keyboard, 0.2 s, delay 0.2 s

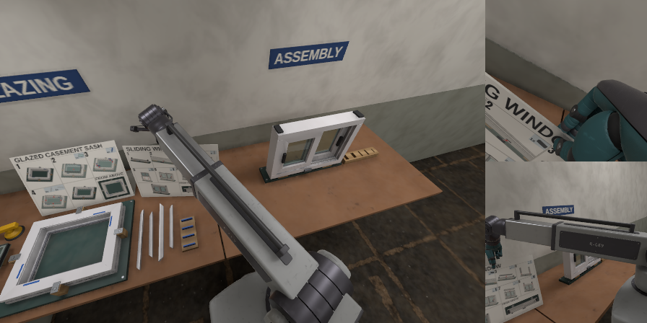R -318 588 619, -1 99 -13, -3 13 99, 0, tips 15 40 121, 22 52 120, 6 51 123, -8 29 64, -17 31 56. Base. Head -15 48. Camera 873, 0 74 67, 100 0 0

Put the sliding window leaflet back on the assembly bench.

> r10 s6 i1
